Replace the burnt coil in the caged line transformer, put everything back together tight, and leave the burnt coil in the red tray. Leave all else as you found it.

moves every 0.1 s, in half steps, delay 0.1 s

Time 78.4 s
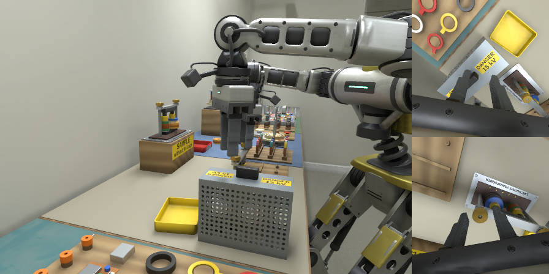C513 R531552455500600500502500400044e544497525 L511537381500600500478500598036e581487365

R500500500498618500500
R502498500498616500500
R500500502500616500500
R500500500500618500500
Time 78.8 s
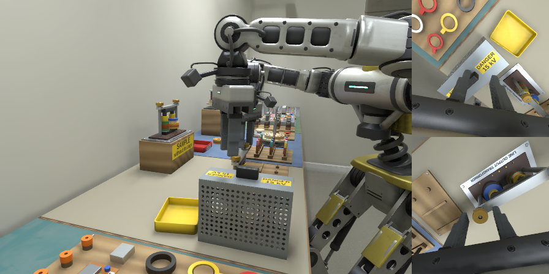C513 R531553455500600500423500436044e544494526 L511537381500600500478500598036e581487365

R500500498500618500500
R500500500500618500500
R500500500500618500500e502486498
R500500500500618500500
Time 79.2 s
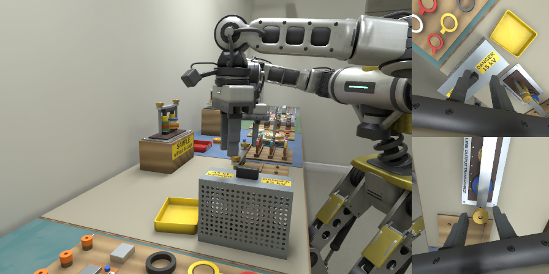C513 R531553455500600500405500531044e544492525 L511537381500600500478500598036e581487365

R500500500500616500500
R500500500500616500500
R500500500500618500500e503484496
R500500500500618500500
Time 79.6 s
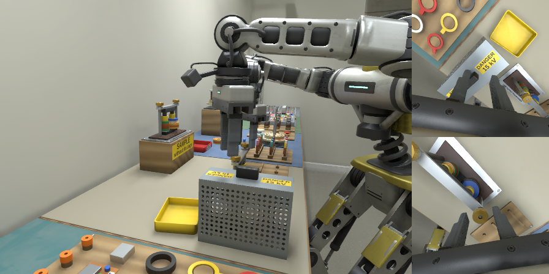C513 R531553455500600500465500594044e545490525 L511537381500600500478500598036e581487365

R500500500500618500500
R500500500500618500500
R500500500500616500500
R500500500500616500500
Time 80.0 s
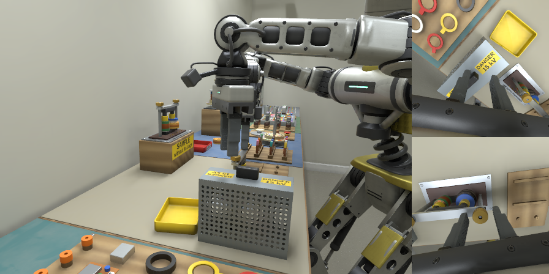C513 R531553455500600500552500586044e545487524 L511537381500600500478500598036e581487365

R502500500500602500460e505482497
R500500500500518500460
R500498500500428500460
R500500500500390500490
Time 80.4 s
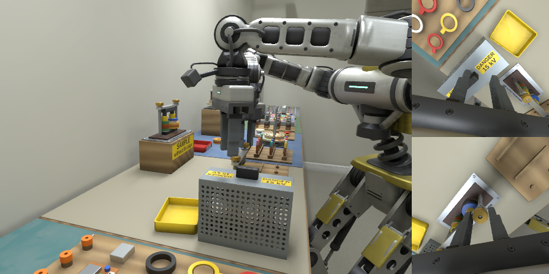C513 R531553455500600500572500570024e546486524 L511537381500600500478500598036e581487365

R500500500500384500490
R500500500500382500490
R500500500500382500500
R500500500500382500500e498508500
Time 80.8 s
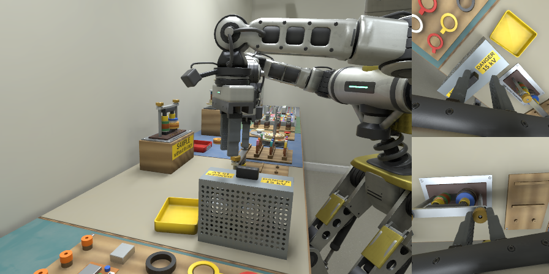C513 R531552455500600500480500598023e545490525 L511537381500600500478500598036e581487365

R500500500500382500500
R500500500500382500500
R500500500500382500500
R500500500500382500500
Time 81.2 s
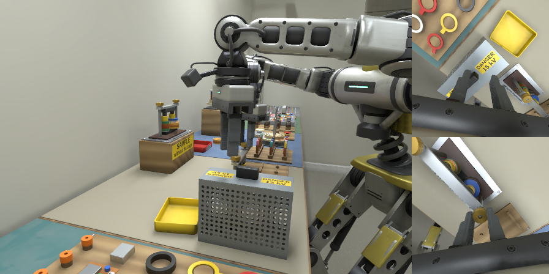C513 R531552455500600500417500555023e545492525 L511537381500600500478500598036e581487365

R500500500500384500500
R500500498500384500500e500504502
R500500498500382500500
R500502498500382500500
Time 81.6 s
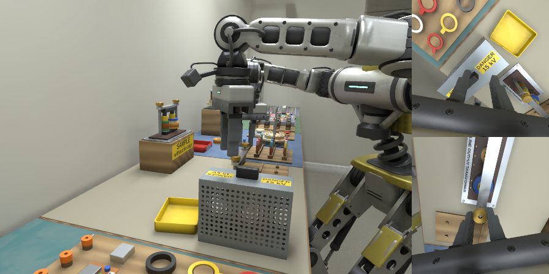C513 R531552455500600500409500459023e544494525 L511537381500600500478500598036e581487365

R500502498500382500500
R500502500500382500500
R500502500500382500500
R502502500500382500500e500502500
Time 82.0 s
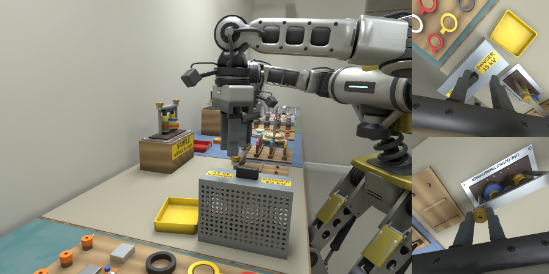C513 R530552455500600500476500403023e544496525 L511537381500600500478500598036e581487365

R502502500500382500500
R500502500500382500500
R500502500500382500500
R500502500500384500500
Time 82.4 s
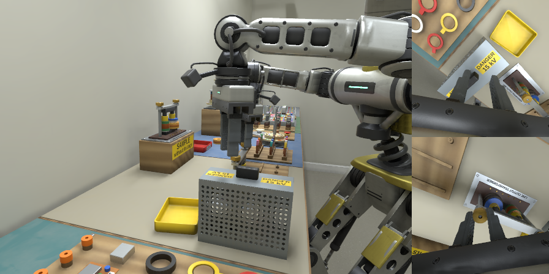C513 R531552455500600500561500421023e544498526 L511537381500600500478500598036e581487365

R500502500502392500500
R500502500502432500500
R500502500500476500500
hold
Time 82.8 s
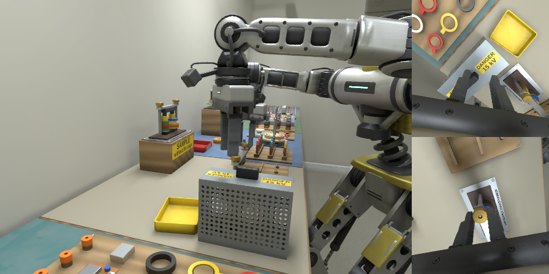C513 R531552455500600500593500462023e544499526 L511537381500600500478500598036e581487365

hold
R500498500
R500494500
R500492500
hold
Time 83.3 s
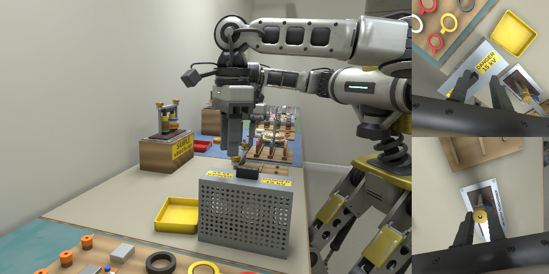C513 R531552455500600500592500462023e544498526 L511537381500600500478500598036e581487365

hold
hold
R508476501 L508504528500516500500
R522458502 L514510561500532500500
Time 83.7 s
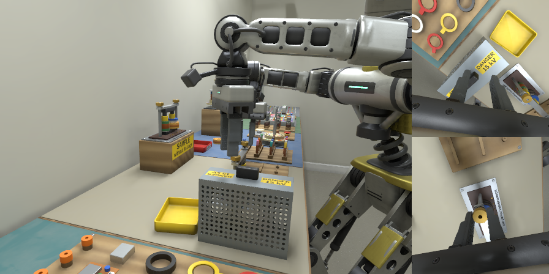C513 R532548455500600500592500462023e544497526 L512538385500600500486500599036e581487365

R560486502e503484507 L521512593500546500500
R593528501500504500500e501502508 L524516613500558500500
R605554501e498518502 L524518622500564500500
R599568502500502498500e495530493 L525516618500560500500
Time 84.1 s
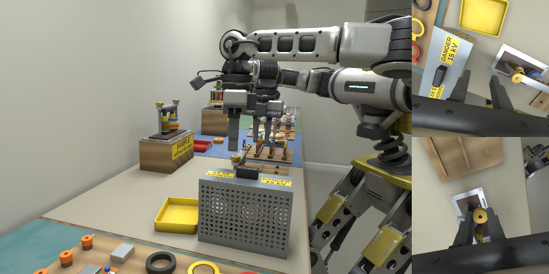C513 R551555455499600500592501460023e544497527 L517541410500600500530501595036e578488369

R577588503500502498500e496542489 L521514595500548500500
R551602500e496552487 L513510565502534500500e487502526
R526600500e498554489 L507504532502516498500e494498513
R508584499 L503498509500504500500
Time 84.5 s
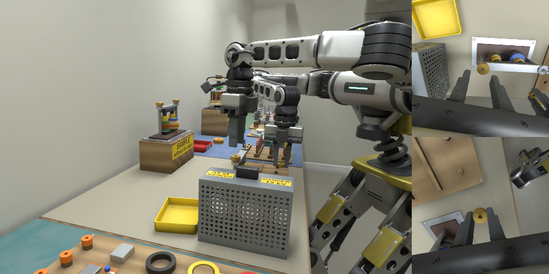C513 R561574455500600500591500459023e543508524 L520543422500600500549500587036e575488375

R500562500
R498536500
R500516500 L500500500
hold
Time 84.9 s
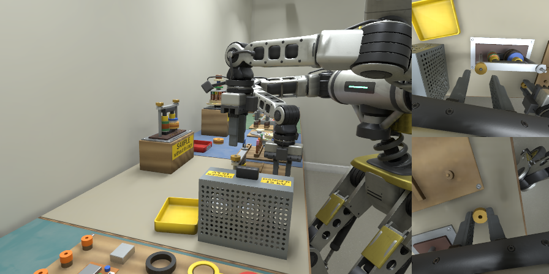C513 R561583455500600500591500459023e543513523 L520543422500600500549500587036e575488375

hold
R500502500500500500513 L498526502
R500498500 L498550502
R500474500 L498552502
R499442504500502500500 L500538500
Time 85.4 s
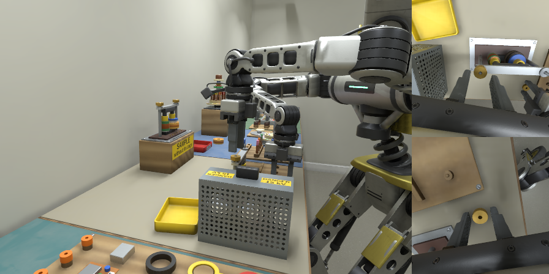C513 R561582455500600500591500459036e543512523 L520550422500600500549500587036e574492375

R502416525500506500500 L500520502
R504402547500510500522 L500506500500500500464
R508398564500512500500 L500500500
R508400572500514498500
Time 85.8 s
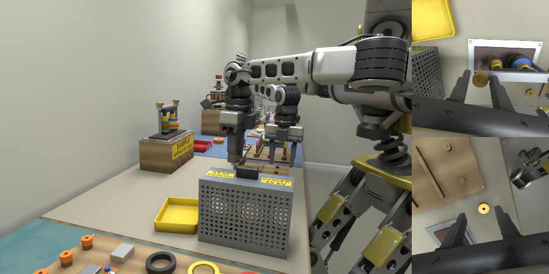C513 R562560464499600500588500453058e545501534 L519554422500600500549500587024e574494375

R508404574500514498500
R508410572502514500500e540450578
R507428558502512500500
R505448541500508498500 L500500500500492500500
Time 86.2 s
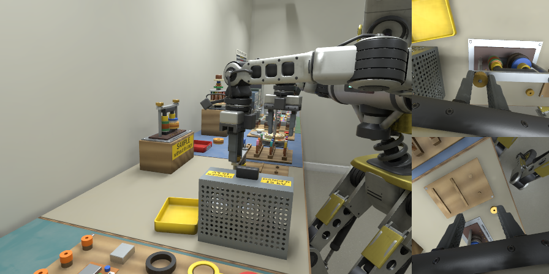C513 R564541479499600499583500444058e553491551 L519554422500600500549500587024e574494375

R502474523500504498500 L500500500500450500500e502492500
L500500500502404500500
L500500500502386500500e502490500
L500500500500384500500
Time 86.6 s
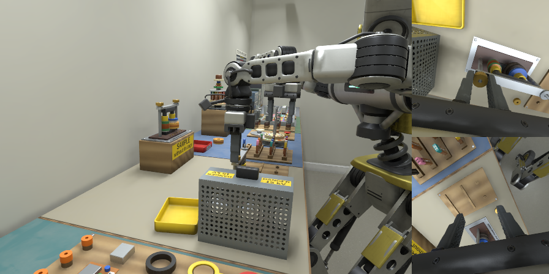C513 R564538482500600499582500443058e556490554 L519554422499600500503500600024e574492375

L500500500500382498500e501488504
L500500502502382498500
L500500502500382500500e501488504
L500500502500382500500
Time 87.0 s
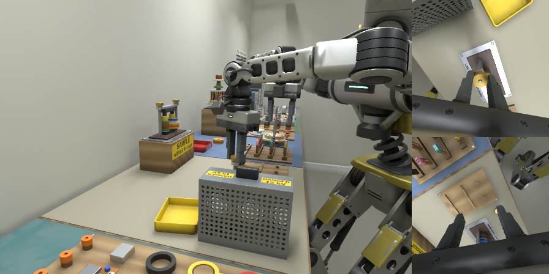C513 R564538482500600500582500443058e555490553 L520554422500600500417500556024e574490376

R500500500 L500500502500382500500e501488504
L500500502500382500500
L500498502500382500500e503482507
L498498502500384500500
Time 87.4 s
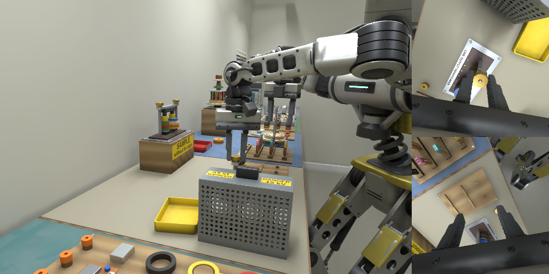C513 R564538482500600500582500443058e555490553 L520554422500600500402500480024e575487377

L498498502500384500500e501484508
L498498502500382500500
L498498502500382500500e503482509
L498498502502382502500
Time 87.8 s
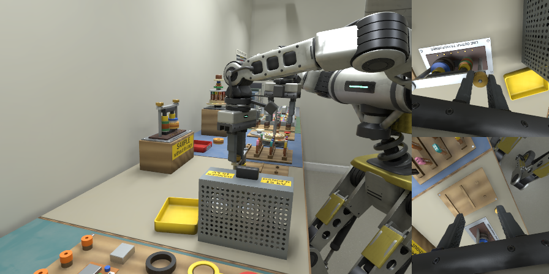C513 R564538482500600500582500443058e555490553 L520554422501600500464500407024e575483379

L498498502500382502500e502482511
L496498501500382500500
L496498501500382500500e502482514
L496498499500382502500
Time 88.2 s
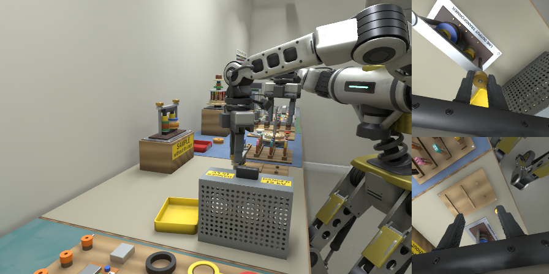C513 R564538482500600500582500443058e555490553 L520554422501600500541500409024e575480381

L498498500500382502500e504478515
L498498500500382502500e501488508
L498498500500382500500
L498498500500382500500e500502498
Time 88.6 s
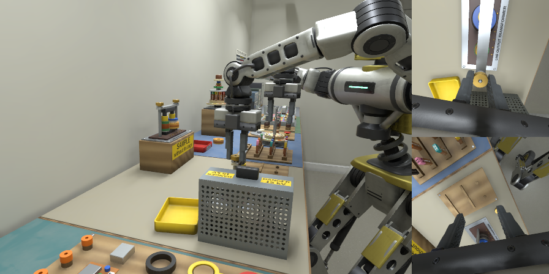C513 R564538482500600500582500443058e555490553 L520554422500600500597500476024e576477383

L498498500500382500500
L498498500500390500500
L498498500500432500500
hold
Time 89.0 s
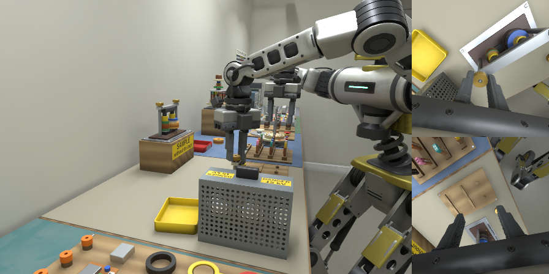C513 R564538482500600500582500443058e555490553 L520554422500600501584500555024e576476383

hold
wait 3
R500502500
hold
hold
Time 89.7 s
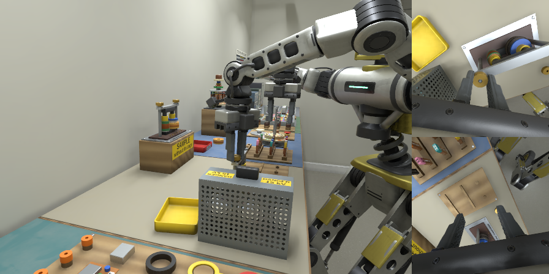C513 R564538482500600500582500443058e555490553 L520554422500600501581500558024e576476383

hold
L500498500500550500520e498504498
L500498500500600500500
L500498500500618500500
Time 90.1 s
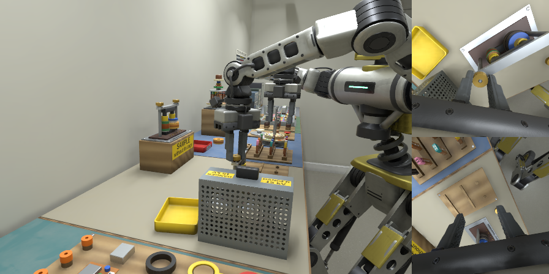C513 R564538482500600500582500443058e555490553 L519553422500600501599500513044e576477382

L500502498500618500500e496518487
L500502500500618500500
L500500500500618502500
L500500500500616500500e499516492
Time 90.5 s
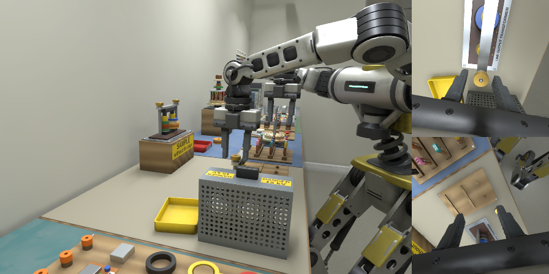C513 R564538482500600500582500443058e555490553 L519553422500600501579501439044e575482379

L500500500498616500500
L500500502500618500500e497514495
L500500500500618500500
L500500500500618500500
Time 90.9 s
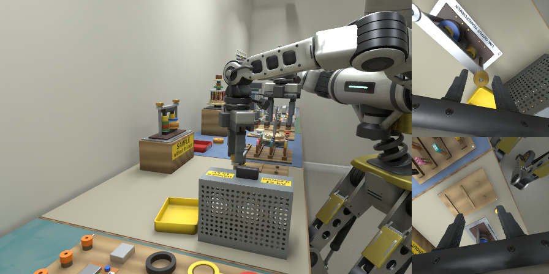C513 R564538482500600500582500443058e555490553 L519553422500600500502500400044e575485378

L502502500500618500500e499512494
L500500500500616500500
L500500500500616502500
L500500500500618500500e501510496
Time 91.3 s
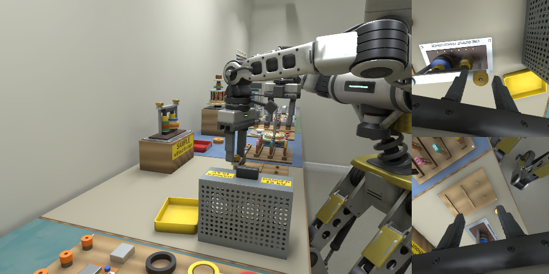C513 R564538482500600500582500443058e555490553 L520554422500600500416500445044e574489376

L500500500500618500500
L500498500500618502500
L500500498500618500500e498508498
L500502500500616500500
